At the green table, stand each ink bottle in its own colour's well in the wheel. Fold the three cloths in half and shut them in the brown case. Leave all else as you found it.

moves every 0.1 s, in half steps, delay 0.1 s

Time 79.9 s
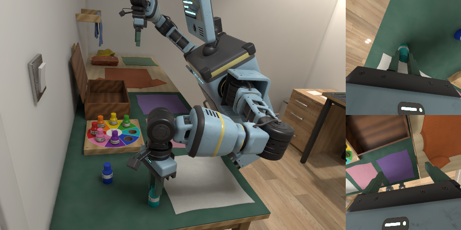C526 R461561575500600499482501598110e494542634 L503624374500600501441499581022e579580386

L500452500500500500504
L500434500
Re500498500 L500422500e486480501
L498420504498502500500
L491430525498504500500
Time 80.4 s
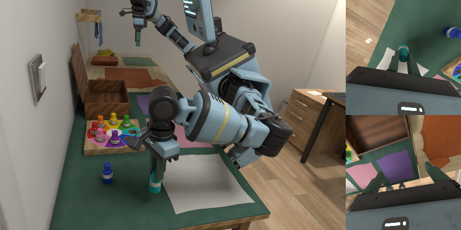C526 R461561574500600499481501598110e494541634 L503606374499600500442499581021e576576386

L485450548500506500500
L479472567500510500500
L476490577500510500500
L474500581500510498500
L474502583502512500500
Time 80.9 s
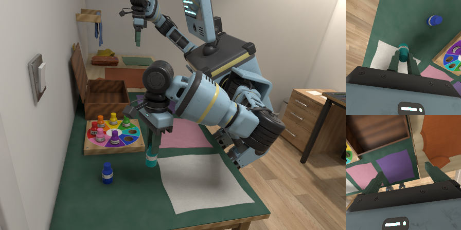C526 R461561575500600499482501598110e494542634 L497599392500600500449500586021e569574387

L476500581502512500500e471490507
L476500581502512500500e467488507
L474498581500512500500e459490510
L474500581500510500500e455492513
L474500579502510500500e453490515
